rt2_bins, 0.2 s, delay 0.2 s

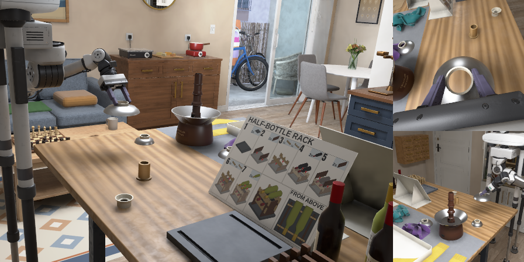R 547 24 211, 12 -69 -71, -99 -16 0, 55. Base. Camera -160 -1459 598, 57 77 -29, 81 -58 7

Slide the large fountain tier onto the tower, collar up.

0 150 126 155 128 127 156 156 128 128 128
